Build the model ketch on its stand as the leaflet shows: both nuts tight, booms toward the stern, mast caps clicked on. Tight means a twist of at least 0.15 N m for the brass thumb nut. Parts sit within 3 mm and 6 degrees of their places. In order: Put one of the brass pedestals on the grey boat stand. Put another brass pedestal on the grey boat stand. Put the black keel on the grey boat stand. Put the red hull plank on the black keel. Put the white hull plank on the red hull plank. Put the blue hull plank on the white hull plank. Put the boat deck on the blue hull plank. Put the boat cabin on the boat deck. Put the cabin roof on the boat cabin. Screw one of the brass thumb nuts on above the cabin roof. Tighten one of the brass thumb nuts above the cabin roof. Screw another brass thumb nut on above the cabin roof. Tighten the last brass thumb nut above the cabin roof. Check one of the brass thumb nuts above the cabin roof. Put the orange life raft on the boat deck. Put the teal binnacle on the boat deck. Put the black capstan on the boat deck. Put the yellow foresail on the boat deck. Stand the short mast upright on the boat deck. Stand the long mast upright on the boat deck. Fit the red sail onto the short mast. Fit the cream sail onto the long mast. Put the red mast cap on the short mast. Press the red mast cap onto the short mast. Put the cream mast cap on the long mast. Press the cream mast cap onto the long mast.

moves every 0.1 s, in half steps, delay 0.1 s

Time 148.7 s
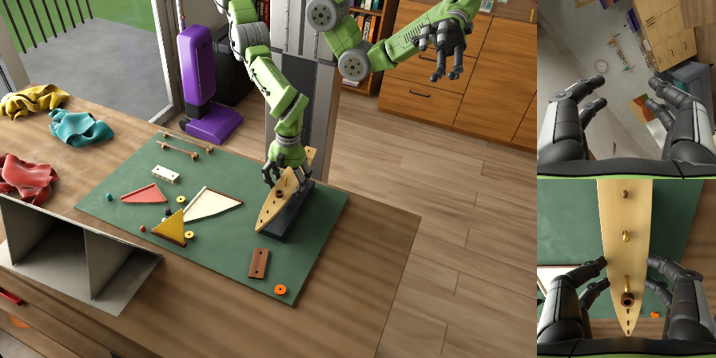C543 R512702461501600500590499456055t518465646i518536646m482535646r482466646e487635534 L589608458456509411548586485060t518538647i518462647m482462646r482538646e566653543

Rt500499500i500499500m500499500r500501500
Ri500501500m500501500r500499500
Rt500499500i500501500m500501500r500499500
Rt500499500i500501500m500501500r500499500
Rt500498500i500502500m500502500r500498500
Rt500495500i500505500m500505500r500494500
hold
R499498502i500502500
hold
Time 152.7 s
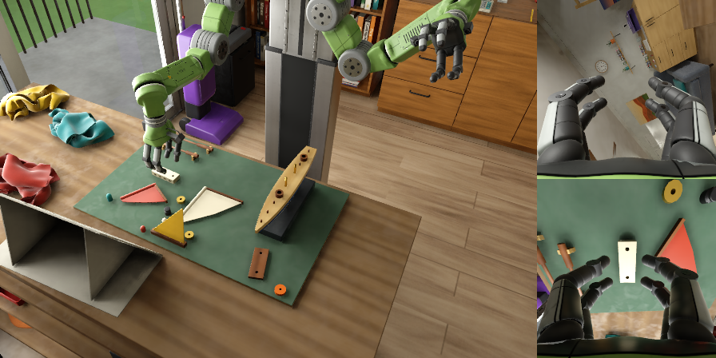C543 R421714496500600500451500413043t519470647i518529647m482529647r482470647e454656566 L588608458456509411548586485060t518538647i518462647m482462646r482538646e566654542

R497502503500500500500
hold
R500498502
hold
hold
R500516502
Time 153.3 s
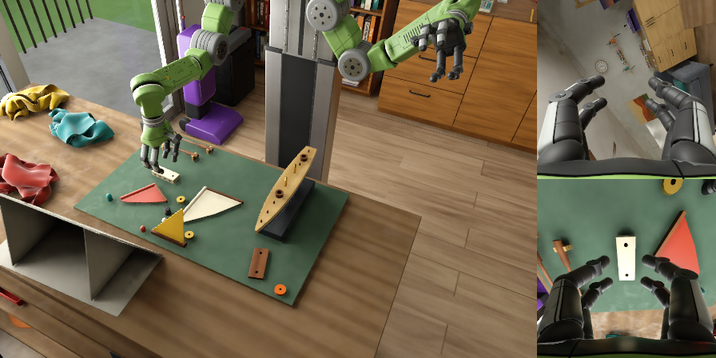C543 R420715496500600500451500413043t519470647i518529647m482529647r482470647e454656566 L589608458456509411548586485060t518538647i518462647m482462646r482538646e566654542

R502534501
R500538502
R500534500
R500528502
R500520502
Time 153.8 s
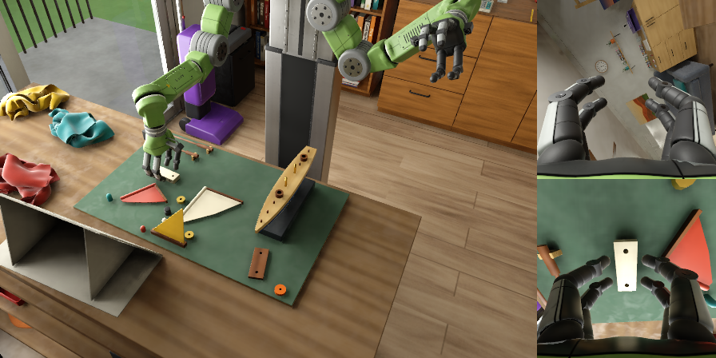C543 R420724496500600500451500413043t519470647i518529647m482529647r482470647e454657565 L589608458456509411548586485060t518538647i518462647m482462646r482538646e566654542

hold
R500502502
hold
hold
Rt500503500i500497500m500497500r500503500
Rt500509500i500491500m500491500r500509500
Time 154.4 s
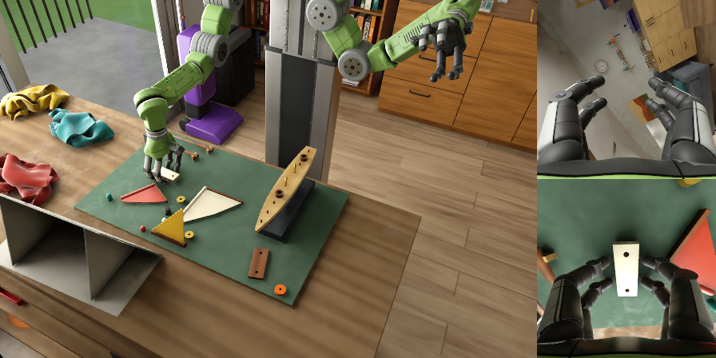C543 R420725496500600500451500413043t519470647i518529647m482529647r482470647e454657565 L589608458456509411548586485060t518538647i518462647m482462646r482538646e566654542

Rt500504500i500498500m500498500r500502500
Rt500507498i500489497m500489497r500511497
Rt500502500i500497500m500497500r500503500
Ri500499500m500499500r500501500
Rt500508498i500488497m500488497r500512497
Rt500518493i500475490m500475490r500525490
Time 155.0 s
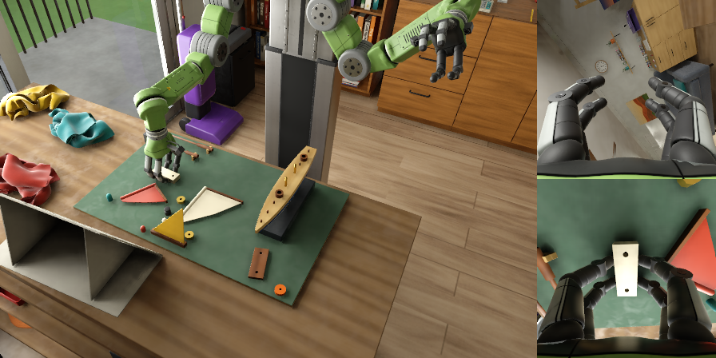C543 R420725496500600500451500413028t519478647i518522647m482522646r482478646e454657565 L589608458456509411548586485060t518538647i518462647m482462646r482538646e566654542

Rt500523490i500467484m500467484r500533484
hold
hold
R499478502m500469485r500531485
R504458501500496500500
R529450493500488500500
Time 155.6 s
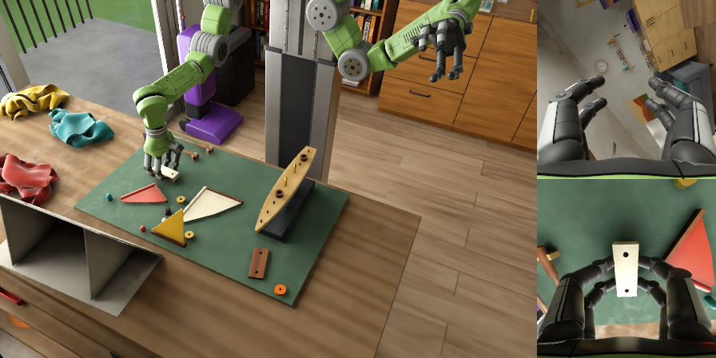C543 R421721496500600500452500413026t519479646i518521646m482521646r482479646e454657566 L589608458456509411548586485060t518538647i518462647m482462646r482538646e566654542

R558448484500476500500
R581446476500466500500
R594446473502458500500
R602448469502452500500
R604450469500448500500
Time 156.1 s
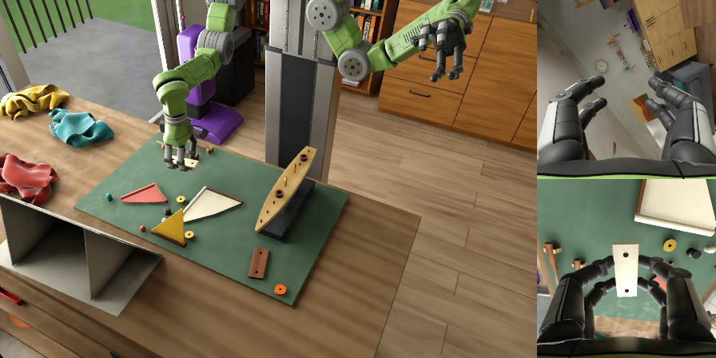C543 R442707489499600500483500401026t519479646i518521646m482521646r482479646e460654564 L589608458456509411548586485060t518538647i518462647m482462646r482538646e566654542

R604452469500444498500
R602454469501442498500
R604456469502440500500
R604456471500440498500
R606458470500440498500
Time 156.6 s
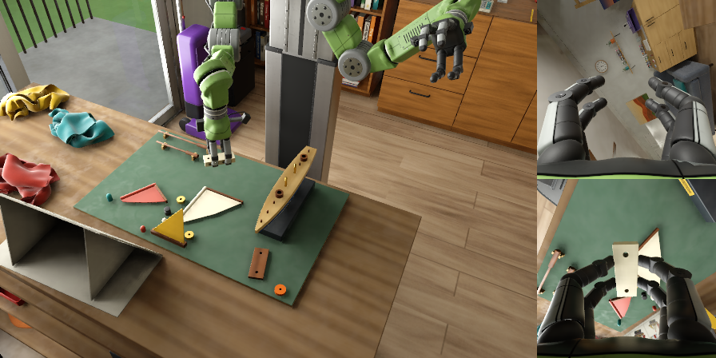C543 R471695480499600500537500407026t519479646i518521646m482521646r482479646e468648555 L589608458456509411548586485060t518538647i518462647m482462646r482538646e566654542

R606460470500442498500
R606462468500444498500
R606466468500448498500
R604472471500452498500
R600480472500456498500
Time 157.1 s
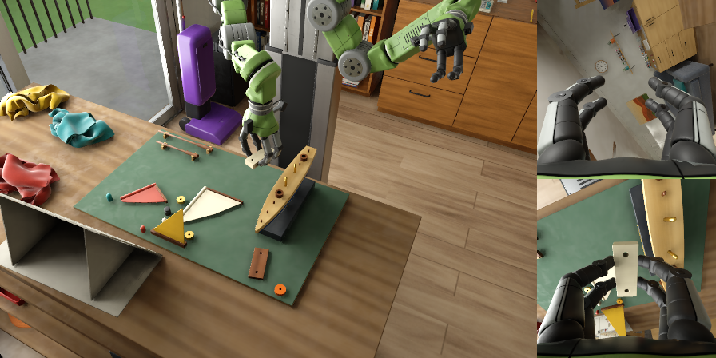C543 R501685471500600500578500438026t519479646i518521646m482521646r482479646e481639543 L589608458456509411548586485060t518538647i518462647m482462646r482538646e566654542

R585500475500466498500
R564516483498476499500
R533526492498486499500
R510526500498494499500
R499518502498498499500
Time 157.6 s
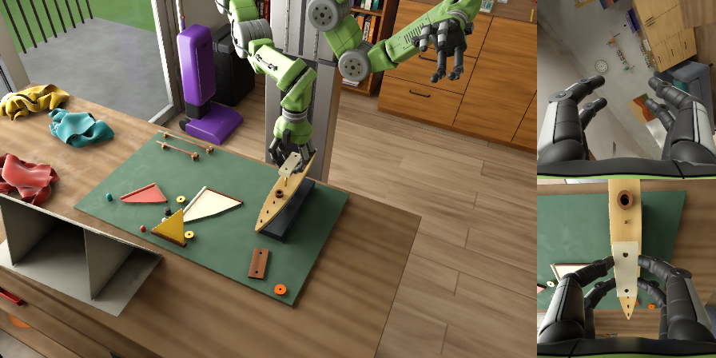C543 R515690466500600500589501455026t519479646i518521646m482521646r482479646e488635538 L589608458456509411548586485060t518538647i518462647m482462646r482538646e566654543

hold
hold
Re501488498
hold
hold
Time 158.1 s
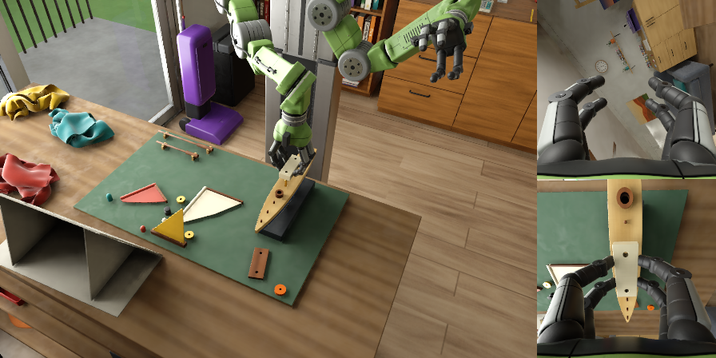C543 R515690466500600500590500456026t519479646i518521646m482521646r482479646e488635538 L589608458456509411548586485060t518538647i518462647m482462646r482538646e566654543

hold
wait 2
R499498504502500500500
hold
R499502504
R499504504500502500500
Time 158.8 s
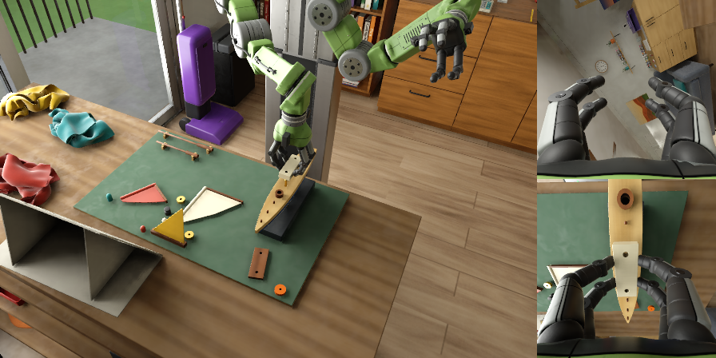C543 R515690466500600501590500456026t519479646i518521646m482521646r482479646e488635538 L589608458456509411548586485060t518538647i518462647m482462646r482538646e566654542

R499506504
R500506502
R499506502
R499508504
hold
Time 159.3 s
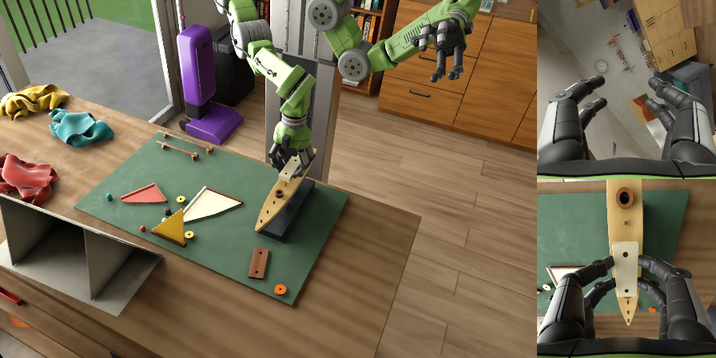C543 R515692466500600501589500455026t519479646i518521646m482521646r482479646e488636538 L589608458456509411548586485060t518538647i518462647m482462646r482538646e566654543

hold
hold
R499502504
R499506504
R499508504
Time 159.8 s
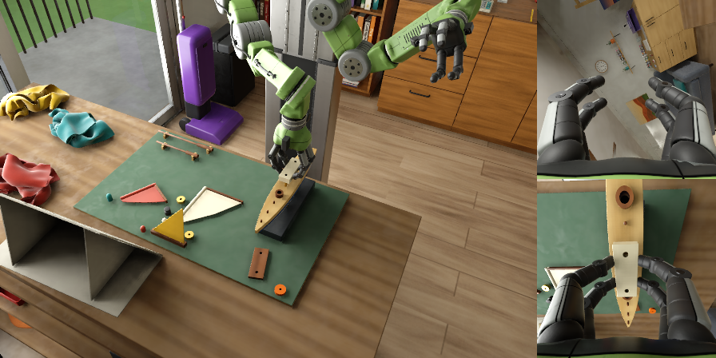C543 R515694466500600501589500455026t519479646i518521646m482521646r482479646e488636538 L589608458456509411548586485060t518538647i518462647m482462646r482538646e566654543

R499508502
R499506504
hold
hold
R499504502
R498502500
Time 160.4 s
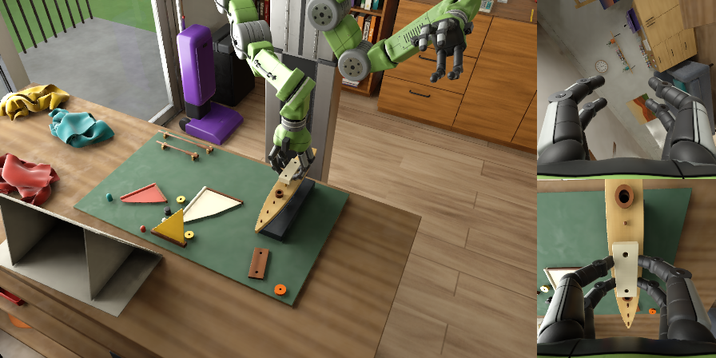C543 R515694466500600501589500455026t519479646i518521646m482520646r482479646e488636538 L589608458456509411548586485060t518538647i518462647m482462646r482538646e566654542

R498500500
R500500502
R503500503
R501498506
hold
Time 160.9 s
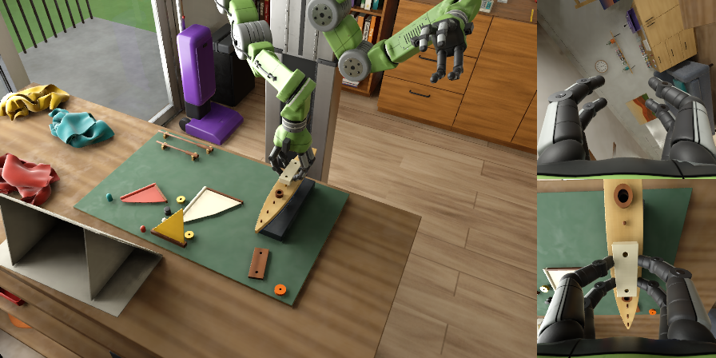C543 R515695466500600501589500455026t519479646i518521646m482521646r482479646e488636538 L589608458456509411548586485060t518538647i518462647m482462646r482538646e566654542

R500498508
R498498509
R496498507
R495498505
R495498503
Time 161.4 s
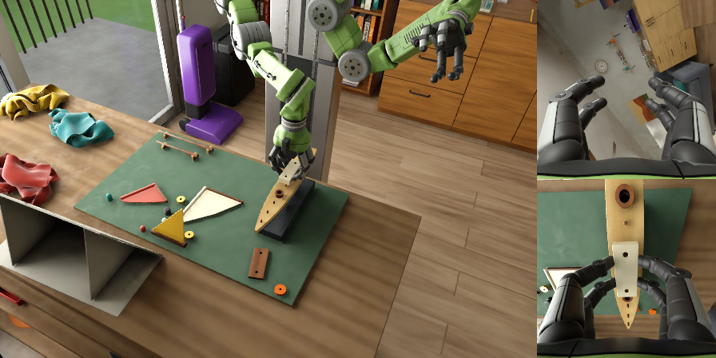C543 R515694466500600500589500455026t519479646i518521646m482521646r482479646e487637539 L589608458456509411548586485060t518538647i518462647m482462646r482538646e566654543

R496498501
R498498500
R499500502
R499504504
hold
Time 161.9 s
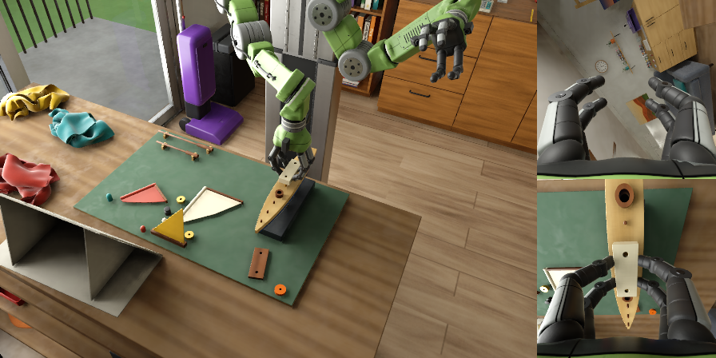C543 R515695466500600501589500455026t519479646i518521646m482521646r482479646e488636538 L589608458456509411548586485060t518538647i518462647m482462646r482538646e566654543

hold
hold
hold
R499508504
R499516504
R499518504
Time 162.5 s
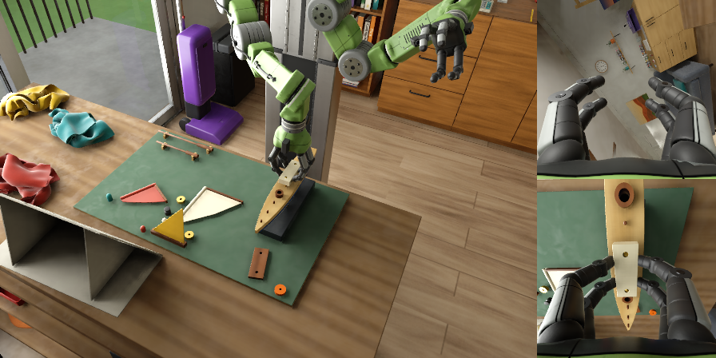C543 R515697466500600501589500455026t519479646i518521646m482521646r482479646e488637538 L589608458456509411548586485060t518538647i518462647m482462646r482538646e566654543

R499516504
hold
R499502504
hold
hold
Rt500517493i500476490m500476490r500524490
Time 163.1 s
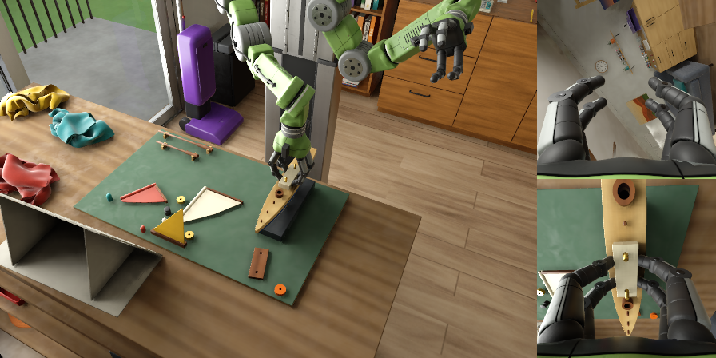C543 R515699466500600501589500455028t519478646i518522646m482522646r482478646e488637538 L589608458456509411548586485060t518538647i518462647m482462646r482538646e566654543

Rt500506498i500491497m500491497r500509497
Rt500499500i500501500m500501500r500499500
Rt500499500i500501500r500499500
Rt500498500i500501500m500501500r500499500
Rt500498500i500501500m500501500r500498500
Rt500497500i500503500m500503500r500497500
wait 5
R499478502
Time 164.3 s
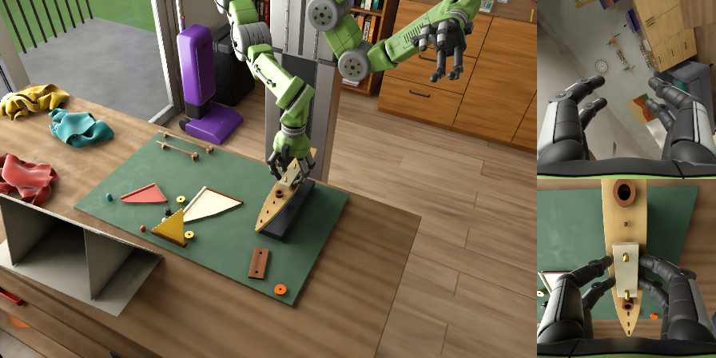C543 R515699466500600501589500455036t519474646i518526646m482526646r482474646e488637538 L589608458456509411548586485060t518538647i518462647m482462646r482538646e566654543

R495456503500498500500
R476442510498488500500t500499500i500501500m500501500r500499500
R454438515495480503500
R427446522493472506500i500501500m500501500r500499500
R406454527493464506500i500501500
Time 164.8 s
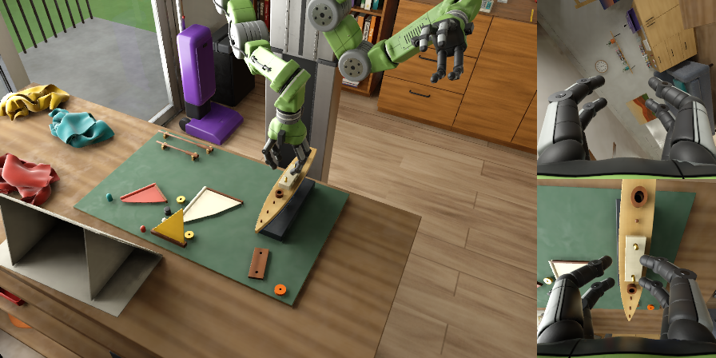C543 R508687468499600497594500465038t519473646i518527646m482527646r482473646e483638543 L589608458456509411548586485060t518538647i518462647m482462646r482538646e566654542

R394464530494460508500r500499500
R392470530492456510500t500499500m500501500
R394476530493454512500
R394478532493452514500
R393480532492450516500
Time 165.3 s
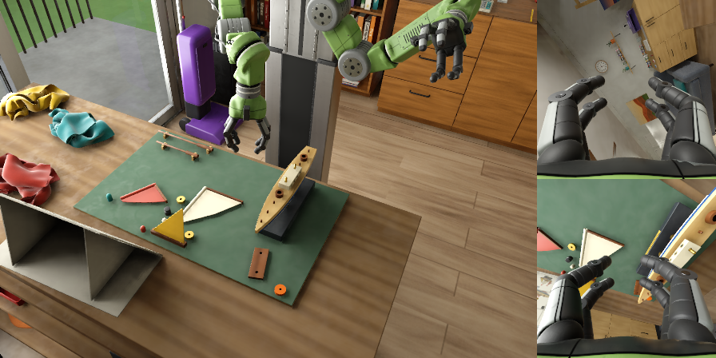C543 R480678475495599488600506504040t519472646i518528646m482528646r482472646e471641557 L589608458456509411548586485060t518538647i518462647m482462646r482538646e566654542

R390482531492450518500
R390484531494450518500
R390486531494450518500
R390486531494452520500
R390486531495454522500
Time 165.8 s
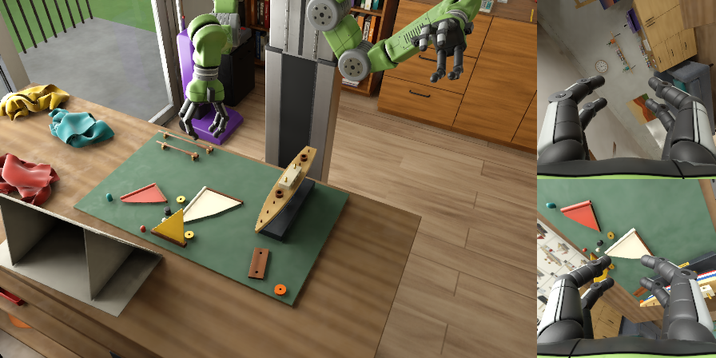C543 R451673483489597476585521548040t519472646i518528646m482528646r482472646e464642570 L589608458456509411548586485060t518538647i518462647m482462646r482538646e566654542

R391488533495456522500
R391488533494458520500
R392488530496462519500
R398488529496466519500
R412490525497474515500
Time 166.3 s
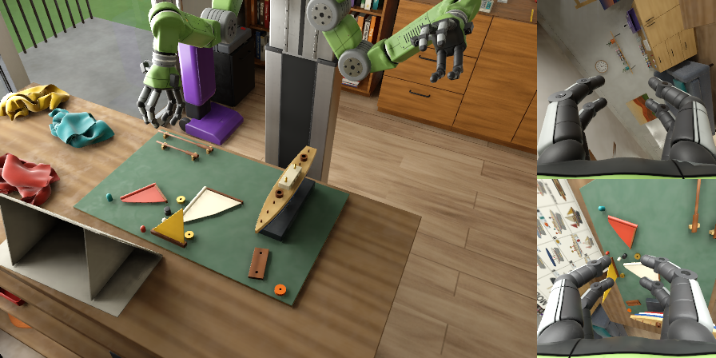C543 R421670490484593466555537575040t519472646i518528646m482528646r482472646e459643577 L589608458456509411548586485060t518538647i518462647m482462646r482538646e566654542

R427492522499482513500
R448494517498488509500
R467496510499492506500
R485496506
Re507478511
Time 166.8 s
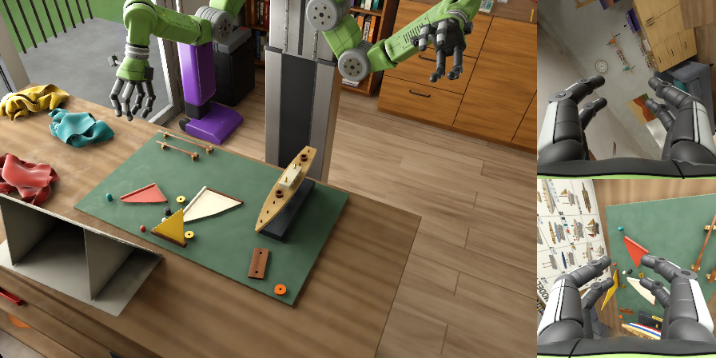C543 R406668494481591463541542581040t519472646i518528646m482528646r482472646e456643577 L588608458456509411548586485060t518538647i518462647m482462646r482538646e566654542

hold
Re506486509
hold
hold
hold
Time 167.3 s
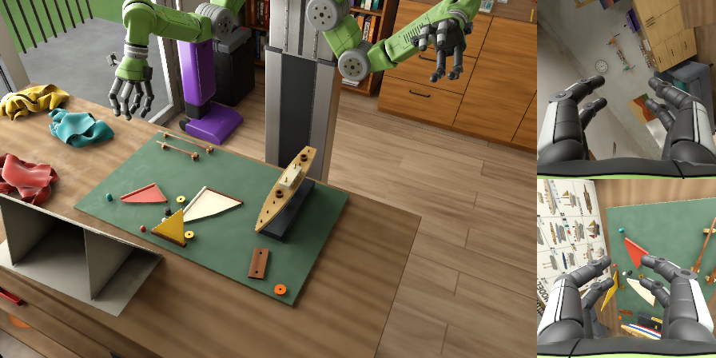C543 R406668494481591463541542581040t519472646i518528646m482528646r482472646e457640578 L589608458456509411548586485060t518538647i518462647m482462646r482538646e566654542

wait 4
R500500502 Lt500502500i500499500m500498501r500502501
Lt500511502i500490502m500490503r500510502
Lt500523502i500477502m500477502r500523502
R500498502 Lt500528500i500470500m500470500r500529500
Lt500523498i500475498m500475498r500525498
hold
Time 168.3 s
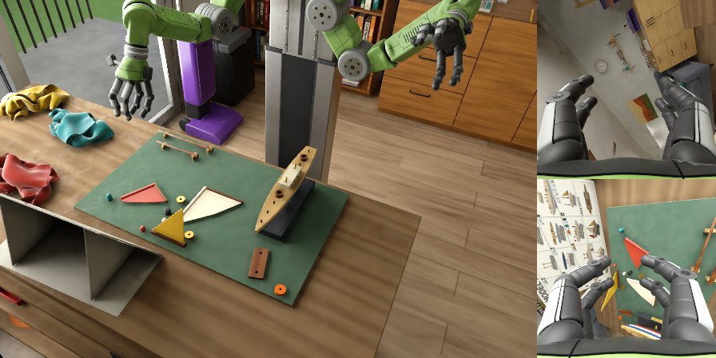C543 R406668494481591463541542581040t519472646i518528646m482528646r482472646e457641577 L589608458456509411548586485113t518565649i518435649m482435649r482564649e566654542

Lt500506498
Lt500503499
Lt500501500
Lt500497501i500501500m500501500r500499500
L497482503505500503500t500487500i500507499m500507499r500493499
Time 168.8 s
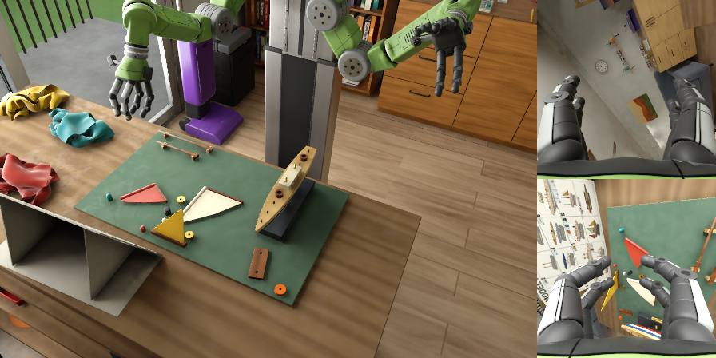C543 R406668494481591463541542581040t519472646i518528646m482528646r482472646e457641577 L589608458456509411548586485126t518574647i518426647m482426647r482574647e566654542

L492464500512500507500i500511500m500511500r500489500
L477460489519498510500t500491499i500510499m500510499r500489499
L456468480524496515500t500494500i500511500m500511500r500489500
L433492469534494521500t500495500i500511500m500511500r500489500
L414520459543490527500t500495500i500511500m500511500r500488500
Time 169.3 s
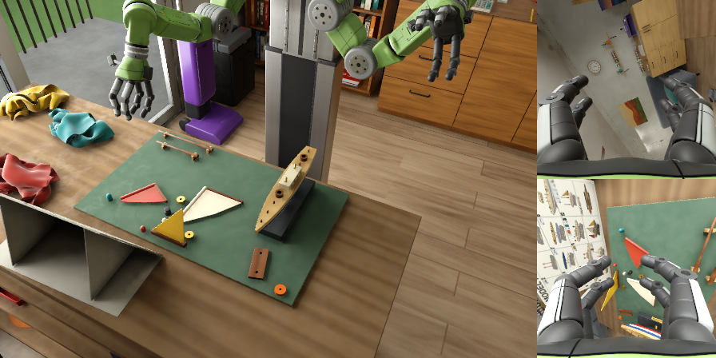C543 R406668494481591463541542581040t519472646i518528646m482528646r482472646e457641577 L579602453456522413537593505098t518557647i518444647m482444647r482556647e569648537

L407542455551484531500t500495500i500511500m500511500r500489500
L407554455555480532500t500493499i500511496m500511496r500488495
L412562458559474533500t500492500i500511492m500511492r500488490
L414566459561468533500t500492500i500512486m500512486r500487485
L416568459561464533500t500491496i500508490m500508490r500496493
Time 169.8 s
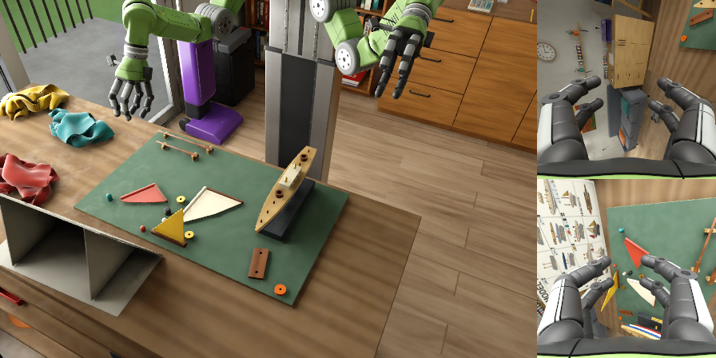C543 R406668494481591463541542581040t519472646i518528646m482528646r482472646e457641578 L557616442462550422506585552071t518548646i518461641m482461641r482537640e561644534

L418570458561460531500t500491492i500504493m500504493r500497494
L420572458560454527500t500491489i500502496m500502496r500498497
L420572460559452523500t500496493r500498497
L420572460556448519500t500497495i500501499m500501499
L420572460553444514500t500497496
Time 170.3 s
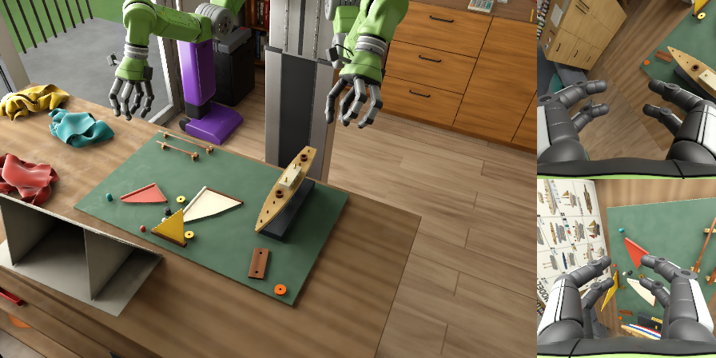C543 R406668494481591463541542581040t519472646i518528646m482528646r482472646e457641578 L533638429474582449455536581051t518535635i518468631m482468631r482531631e553634521

L420574460550444511500t500496497i500501500m500501500r500499500
L422576459547444507500t500497501i500506498m500506498r500495498
L422576459542442504500t500500499i500499500m500499500r500501500e450466421
L423576461537444501500t500500498i500498501m500499501r500501501
Re500494502 L423576461534446498500i500497501m500497501e471482458
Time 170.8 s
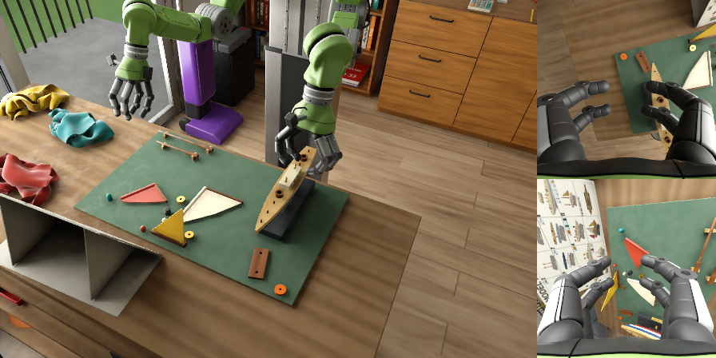C543 R406668494481591463541542581040t519472646i518528646m482528646r482472646e457641578 L514657419488596476418504557046t518532632i518470630m482470630r482530630e540623501

L425576461532450494500r500501500e440452414
L431570463527458493500e441442416
L442556471517468494500
L458542481509478496500
L475526490506486499500
